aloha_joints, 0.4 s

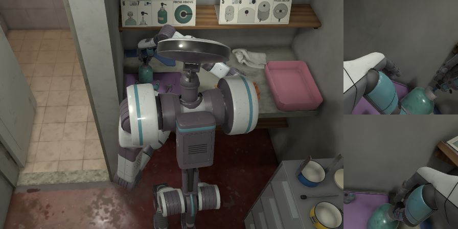R joints 73 20 -53 100 51 -74 5, 713 111 191, 4 3 -100, 58 81 5, 12, tips 21 42 153, 35 74 155, 9 74 153. L joints 16 10 -36 120 -66 -80 146, 594 115 107, 95 -5 -31, -5 -100 0, 106, tips 21 5 154, 30 -121 155, 6 -121 155. Torso joints 492. Base. Camera -676 232 1480, 59 -13 -80, -16 -99 4
[0.271, 0.176, -0.627, 2.093, -1.152, -1.400, 2.552, 0.89, 0.021, 0.005, 0.154, 0.030, -0.121, 0.155, 0.006, -0.121, 0.155, 1.270, 0.348, -0.924, 1.745, 0.883, -1.288, 0.093, 0.10, 0.021, 0.042, 0.153, 0.035, 0.074, 0.155, 0.009, 0.074, 0.153, 0.492, 0.000, 0.000, 0.000]

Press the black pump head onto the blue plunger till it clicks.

[0.278, 0.174, -0.624, 2.091, -1.147, -1.400, 2.547, 0.89, 0.021, 0.006, 0.154, 0.030, -0.122, 0.155, 0.006, -0.121, 0.154, 1.258, 0.347, -0.932, 1.725, 0.877, -1.272, 0.080, 0.00, 0.027, 0.087, 0.130, 0.029, 0.049, 0.144, 0.008, 0.053, 0.144, 0.491, 0.000, 0.000, 0.000]
